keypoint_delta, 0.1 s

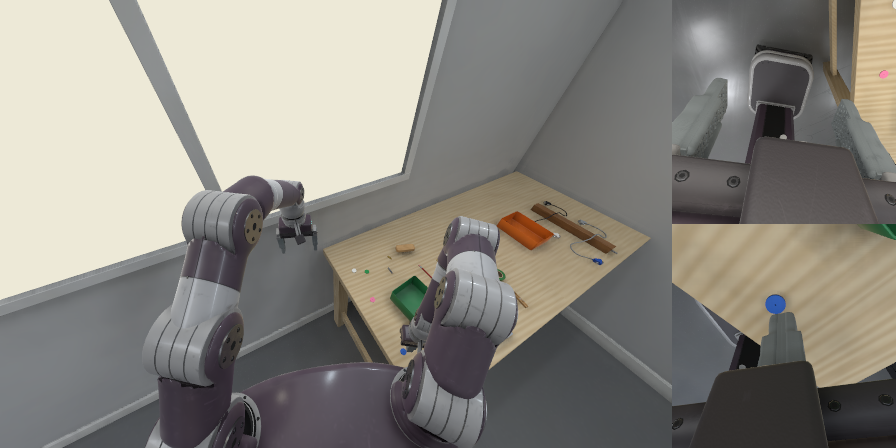R 254 847 245, 0 100 -1, 99 0 -12, 0. L -123 584 475, 0 100 0, 99 0 13, 94. Base. Camera 908, 0 71 71, 100 0 0

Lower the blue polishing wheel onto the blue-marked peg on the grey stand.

R501500500495500501504500500 L500500501500500499500500499 B500500500
